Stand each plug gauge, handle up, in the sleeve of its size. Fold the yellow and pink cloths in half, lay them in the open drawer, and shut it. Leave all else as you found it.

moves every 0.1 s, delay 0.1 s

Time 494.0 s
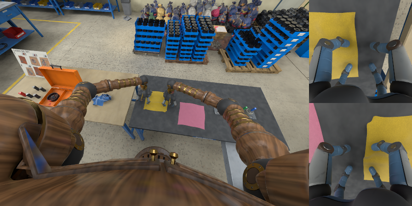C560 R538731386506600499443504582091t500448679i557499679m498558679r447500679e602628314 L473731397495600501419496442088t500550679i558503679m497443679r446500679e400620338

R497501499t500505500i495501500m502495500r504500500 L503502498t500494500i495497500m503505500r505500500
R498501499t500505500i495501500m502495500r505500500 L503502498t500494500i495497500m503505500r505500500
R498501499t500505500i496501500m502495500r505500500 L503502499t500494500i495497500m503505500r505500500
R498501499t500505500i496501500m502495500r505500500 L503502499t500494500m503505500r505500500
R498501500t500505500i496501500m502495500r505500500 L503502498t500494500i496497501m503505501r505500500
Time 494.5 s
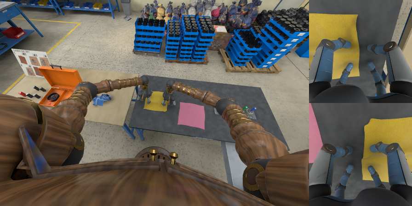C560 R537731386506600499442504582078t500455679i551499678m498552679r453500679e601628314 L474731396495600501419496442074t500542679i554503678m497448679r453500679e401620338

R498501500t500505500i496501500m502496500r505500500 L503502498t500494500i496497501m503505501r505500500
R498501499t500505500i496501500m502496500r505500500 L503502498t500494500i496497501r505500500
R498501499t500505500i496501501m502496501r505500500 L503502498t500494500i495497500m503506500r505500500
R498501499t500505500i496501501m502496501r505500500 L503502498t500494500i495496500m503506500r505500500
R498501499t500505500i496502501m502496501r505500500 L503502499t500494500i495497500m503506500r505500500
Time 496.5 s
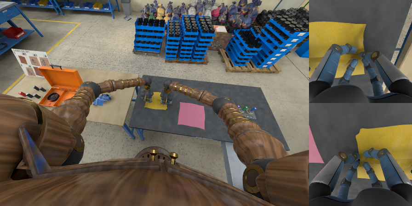C560 R531731387506600499443504582023t500485679i526499678m497528679r484500679e597628316 L480731396494600501419496442015t500509679i531503678m498474679r481500679e405621339

Rt500506499i496501500m503496500r506500499 Lt500494501i496497501r506500500
Rt500506500i495501500m503495500r506500500 Li496498500m503505500r507501499
Rt500505500i495501500m502495500r506500500 Lt500497499i495499500m501505500r502501498
Rt500506500i495501500m501495500r507499500 Lt500500498i494500500m500505500r502502498
Rt500508499i494501500m500495500r509499500 Lm500506500
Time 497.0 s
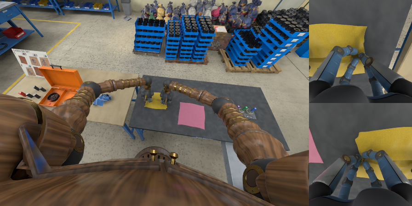C560 R531731387506600499442504582012t500491680i521499679m500522679r488501681e596628316 L481731396494600501419496442006t500504681i525500679m500479679r483498681e405621339

Ri494500500m500494500r510499499 Li495500500m501501500
Ri493500499m500493499 Li494499500
Ri492500499m500492499r506499498 L499502498i494499499
Ri491500498m499491498 L499502499t500495497i495499497m501506497r507500496
Rt500510495i493500496m499493496r510498495 Lt500490495i488500493m500515493r515500492
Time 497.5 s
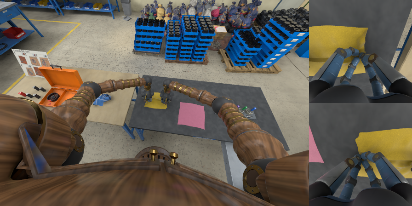C560 R530731387506600500442504582009t500491683i516500681m501519681r491502683e596628317 L481731396495600501419496442004t500505680i520500680m500481679r483500680e405622340

Rt500517492i485500491m499485491r520499490 Lt500485491i481500488m500521488r522501487
Rt500522489i478500486m500478486r529499484 Lt500485491i480501488m500520488r523502486
Rt500524488i475500485m499477486r531499482 Lm500515491r519502489
hold
Rr531498482
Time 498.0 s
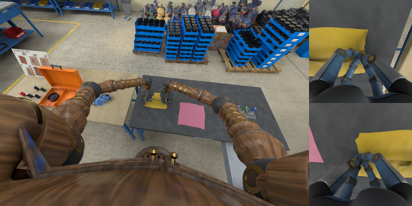C560 R531731387506600500442504582004t500492683i514501680m501516680r491502683e596628317 L481731395494600501419496442000t500502678i518498678m500488676r487498678e405622339

Ri476499485 Lr519502488
R500500498 L500497499
R500495498 L500492499
R500487499 L501484499e499492505
R500478499 L501477499e497488507
R500475499e505488507 L501475499
R499477498 L501478498
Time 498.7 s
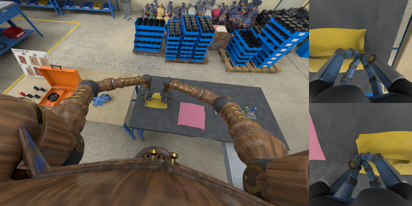C560 R530725387506600499443504582003t500493682i514501680m501515679r492504683e598626316 L481725395494600502419496442000t500502678i517498678m500488676r487498678e403618340

R500483499 L501484499
L501493499
hold
hold
hold
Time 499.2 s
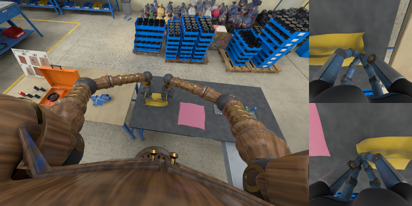C560 R530718387506600499442504582003t500494682i514501680m501515679r492504683e600623318 L481718395494600501419496442000t500502678i517498678m500488676r487498678e401615341

R500499498
hold
hold
hold
hold
R501489499500499501500 L500489499500500499500
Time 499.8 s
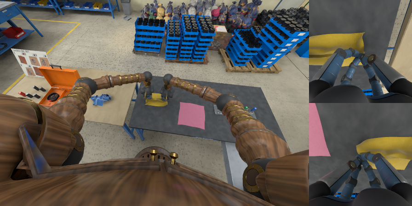C560 R530718387506600499442504582003t500494682i514501680m501515679r492504683e600623318 L481718395494600501419496442000t500502678i517498678m500488676r487498678e401615341

R501477499500499503500 L499476499499500497500
R502464500501500505500 L499464498499499495500
R502457499501499506500e518487499 L498457498499499494500e483485500
R503459499501499506500e516486500 L498458499499499495500e485484501
R502467499500499505500 L499466499499500496500e490488501
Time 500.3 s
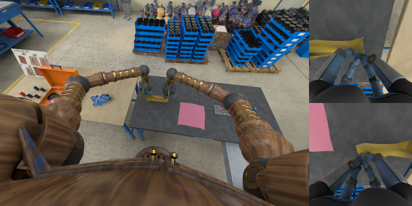C560 R531700387497600501441498581003t500493682i514501680m501515679r492504683e610618316 L481700395503600500419502441000t500502678i517498678m500488676r487498678e392609340

R501481500 L500482499499500497500
hold
L500499500
R500499499
hold
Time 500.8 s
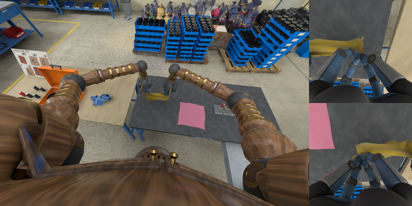C560 R531695387495600500440497580002t500493682i514501680m501515679r492504683e611616316 L481695395505600499419504441000t500502678i517498678m500488676r487498678e390607339

L501499498
hold
L501500498
hold
L501499498
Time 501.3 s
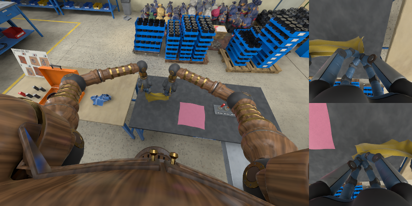C560 R531695387495600500440497580002t500493682i514501680m501515679r492504683e611616316 L481695395505600499419504441000t500502678i517498678m500488676r487498678e390607340

hold
hold
L500499499
hold
hold
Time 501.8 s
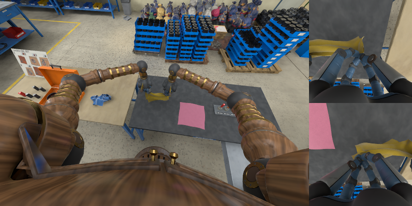C560 R530695387495600500440497580002t500493682i514501680m501515679r492504683e611616316 L481695394505600499419504441000t500502678i517498678m500488676r487498678e390607340

hold
R499505487 L499504487
R497511474 L497510474
R496515467 L495515467
R496516465e507514485 L495517465e490511487
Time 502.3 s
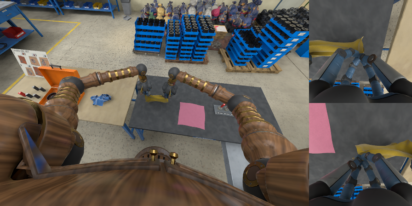C560 R529698380495600501440497580002t500493682i514501680m501515679r492504683e613619313 L480698387505600499419504441000t500502678i517498678m500488676r487498678e387610337

R495520465e505514485 L496520466e492511488
R496522468e504515485 L496522467e493514486
R496523468e503516484 L496522467e493515485
R496522468e502515484 L495522468e493514485
R495522467e502515484 L495522467e494514485
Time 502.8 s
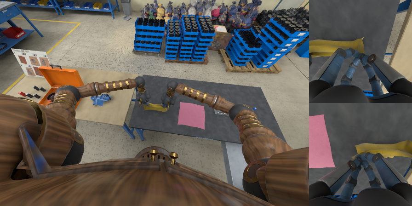C560 R527710362495600501440496580002t500493682i514501680m501515679r492504683e616628304 L477710369505600500419504441000t500502678i517498677m500488676r487498678e381617328

R495522467e502515484 L495522467e494513485
R496522467e502514484 L496522467499500500500
R496522467e501513484 L496522467
R495520466e501513483 L496519466
R495517464e502511484 L495516465
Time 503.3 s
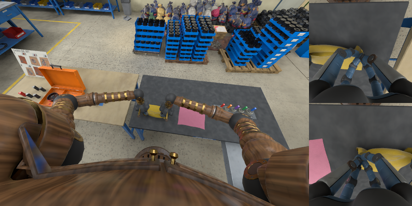C560 R524723344495600501441497580002t500493682i514501680m501515679r492504683e618636295 L474723351505600499419504441000t500502678i517498677m500488676r487498678e377624319

R495512462e503509485 L495512463
R496509463e504508485 L495509463
R496507469e503507488 L495507468
R497505477e501505492 L497505476
R499502487499500500500e501502497 L499502487
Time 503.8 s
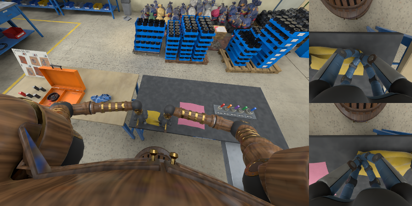C560 R521729326495600501441496580002t500493682i514501680m501515679r492504683e620642287 L471729334505600499420504441000t500502678i517498677m500488676r487498678e372628310

R500500496
hold
hold
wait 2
L500500499
L499500500
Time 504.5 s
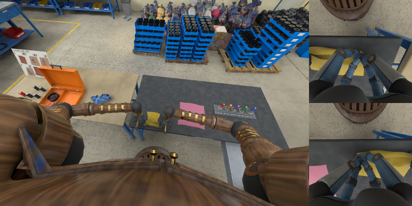C560 R521729324495600500441497580002t500493682i514501680m501515679r492504683e620642286 L471729332505600499419503441000t500502678i517498677m500488676r487498678e371628309

hold
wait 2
Rt500518490i479499487m499480488r527496485 Lt500489493i484502491m500513492r517502490
R501499499t500505496i491499493m499491494r511496493 L500498499t500503499i493502496m500503497r506502495
R501498499t500489497i505499498m499504498r492496498 Lt500515500i503502500m500492501r494502499
Rt500484498i509499499m499508500r485497497 L501498499t500520501i506501501m500488503r490502501
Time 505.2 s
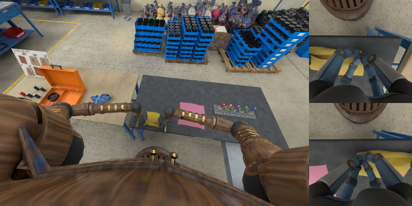C560 R521729324495600500441497580003t500493682i514501680m501515679r491503683e620642286 L471729332505600499419503441000t500503678i517499678m500488676r486498678e371628309

R500498499t500484497i510499500m499510501r481498498 L501498499t500520501i507499501
Rt500490498r487499497 Li505499502
R500498499t500497499i503500501m500503501r494500499 L500498499t500504500i502500501
R501497499r500500499 L500496499
R501490499 L500490499t500499500
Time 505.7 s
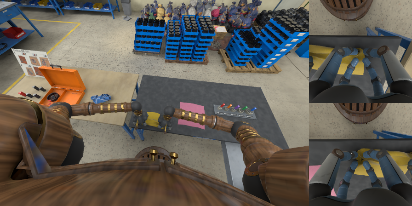C560 R521728324495600500441497580029t500476678i524500679m500524679r475500679e620642286 L471729332505600499419503441028t500525679i524500679m500477679r477500679e371628309

R500483500m500499499r501500500 L501483499t500499500
R501474503 L501474503
R503469509 L501469510
R506473522500500499500 L503473523501500501500
R509481534500500498500 L505481535501500502500
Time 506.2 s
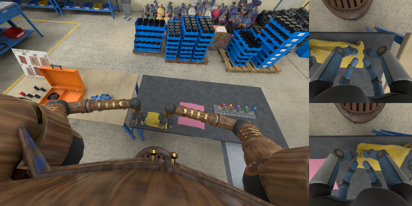C560 R522717326495600501441497580028t500476679i524500679m500523678r476500679e622639288 L471718334505600499420504441027t500524679i524500679m500477679r477500679e369624311

R511487541500500498500 L505487541500500503500
R511491542500500498500e495485522 L504490543
R510493539500500498500 L505492540500500502500
R509493534 L504493535501500502500
R507494526501500499500 L503494526
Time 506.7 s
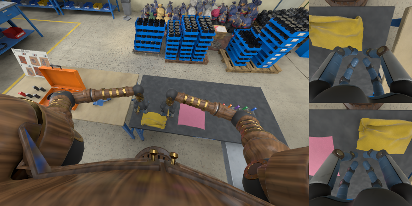C560 R527711347499600499441500580028t500476679i524500679m500523678r476500679e619632298 L473710356501600499419500441027t500524679i524500679m500477679r477500679e376619322

R505495518501500499500 L502495518e508493511
R503497508 L501497509
hold
hold
R500499499
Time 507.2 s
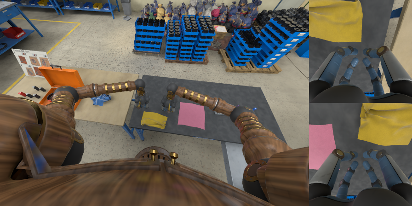C560 R530709356500600500441500580028t500476679i524500679m500523678r476500679e618629302 L474709365500600499419500441027t500524679i524500679m500477679r477500679e379617327

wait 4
R500500499
hold
hold
hold
R500505493t500505500i494500499m500496500r505500500 L501506495t500495500i494500500m500505500r505500500
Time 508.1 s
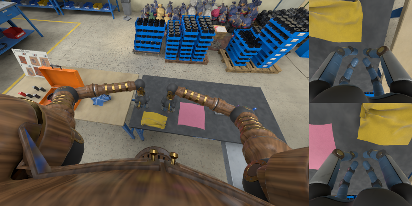C560 R529709357500600500441500580028t500476679i524500679m500523678r476500679e618629302 L474709365500600500419500441027t500524679i524500679m500477679r477500679e379617327

R498512485 L502513490
R497517479t500505500i494500500m500496500r505500500 L504518486t500495500m500505500r506500500
R497520477t500505500i495500500m500495500r505500500e500510491 L504522485t500495500i494500500m500506500r506500500
R497524477t500505500i495500500r505500500e499510491 L503526486t500495500i494500500m500505500r506500500
R497527479t500505500i495500500m500495500r505500500 L502528489t500495500i494500500m500506500r506500500
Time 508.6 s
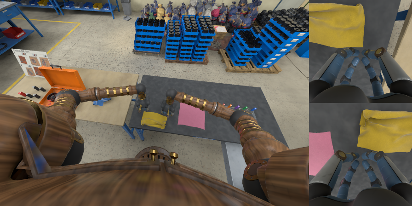C560 R528716349500600500441500580018t500482679i518500679m500519679r481500679e618633298 L475717360500600500419500441016t500518679i518500679m500482679r482500679e380622324

R498527486t500505500i495500500m500495500r506500500 L502526493t500495500i493500499m500506499r506500499
R500525494t500505500i495500500m500495500r506500500 L501522496t500495500i493500499m500506499r506500499
R500519498t500505500i494500500m500495500r506500500 L500516498t500495499i493500499m500506499r506500499
R501513500t500506499i494500499m500494499r507500499 L500511501t500494499m500506499r506500499
R502506511t500506499i493500499m500494499 L501505510t500496498i494500497m500505497r505500497
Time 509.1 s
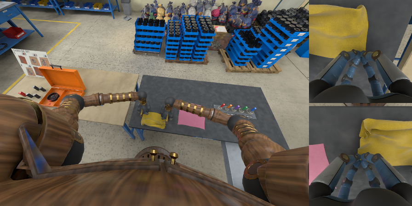C560 R527730343500600500441500580006t500488680i512500680m500513680r488500680e616639293 L476730357500600499419500441005t500512680i512500680m500488680r488500680e383628321

R504505522t500508499i497500498m500493499r503500498 L502504520t500487493i483499490m500516491r517500490e511497512
R506505531t500510499m499492501 L503504529t500479487i471499481m500527482r528500481
R507506536m499492500e491493516 L503504532t500476484i466499475m500533476r534500476
R507505536t500508497i493502497m499491498r506500497 L503503532m500532477
R507506536t500516491i480501489m499485488r519499490 L503503531i467499476r532500477
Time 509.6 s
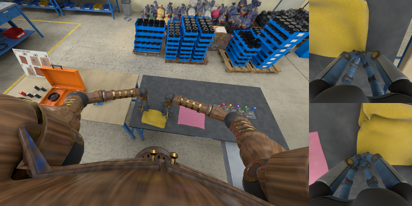C560 R528731355500600498440501580000t500491683i515499682m501508682r487501681e613637300 L477731368500600499419499441000t500510679i510501680m500491679r491500679e388627328

R507506534t500524486i469501481m499474480r530499482 L503503530t500477485
R507506534t500529482i462501474m499467473r536499475 L502503531
R507505534m499467474e489493515 L502503530
R506505534e488492515 L502503530
R506505534e486493514 L502503531
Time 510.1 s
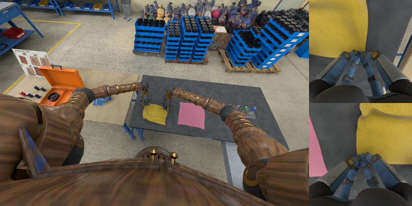C560 R531731372500600498441501580000t500494682i512500681m502508680r489502680e607633308 L479731384500600498419499441000t500510679i510501680m501491679r491500679e396625334

R507505534e485493514 L502503531
R507505534i464500475 L503503531
R507505534 L502503531
R507505533 L502503531e521495513
R506505533 L502503530
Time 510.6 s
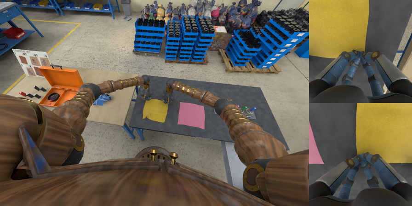C560 R533731390500600498441501580000t500494682i512500681m502508680r489502680e599629316 L481731399500600498419499441000t500510679i510501680m501491679r491500679e405623339

R507505534 L502503530
R507505534 L502503530
R507505533 L502503530
R506505532 L502503530
R506505529 L502503526
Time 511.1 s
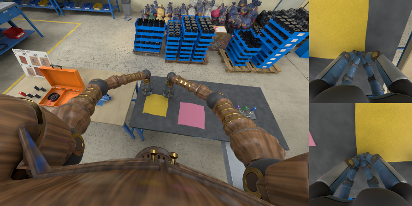C560 R536731406500600498441501580000t500494682i513500681m502508680r489502680e586624324 L482731415501600498419500441000t500510679i510501680m501491679r491500679e417620345

R506504524 L501502521
R505496514e488491508 L500495513502500501500e510493506
R503487505 L499486505
R501478500 L500476500
R500474496t500526483 L500473496r532500477
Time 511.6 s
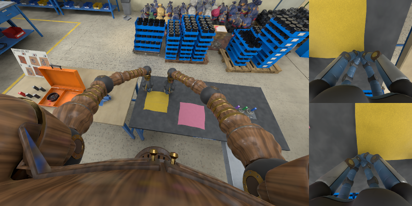C560 R537729415500600499441501580000t500494682i512500681m502508680r489502680e579619327 L483729423500600499419499441000t500510679i509500680m500491679r491500679e423617346

R500476496 L501476497
R500483498 L500483498
R501492500t500504495i490500495m498492495r509498496 L501492499
Ri489500494r509498495
R500500499t500506494i487500493m498490494r511498494 Lt500479487i470500479m500528480r529500480
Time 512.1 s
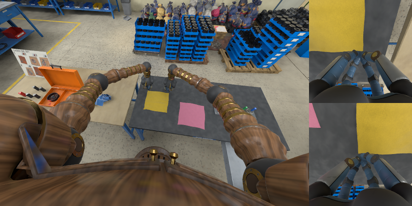C560 R537719415500600500441500580000t500493681i513500681m502508680r489502680e586617327 L483719423500600500419500441000t500510679i509500680m500491679r491500679e418613348

Rt500512493i481501490m499484491r518499490 Lt500486491i479500486m499519487r520499487
Rt500513492i480502489m499484490 L500499498t500493496i488500493m498510494r510499494
Rt500507496i490502495m499493496r509499495 Lt500497498i494500497m498504497r505498497
Rt500505497i492503496m500495497r507499496 Li494500497r505499497
R500499498 Lt500496497i494499496
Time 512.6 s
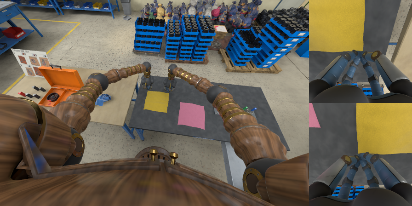C560 R537719415500600500441500580000t500491680i513498681m501508680r489501681e586616327 L483719422500600500419500441003t500511680i510500680m500489680r489500680e418613347

Rt500506496i491503495m500494496 Lt500496497
R501499498i491502495
Rm499494496 Lm499506497r505500497
Li494499497
R500499497t500501498i496502497m499499498r503499497 L500499497t500501499i499499498m500501498r501500498
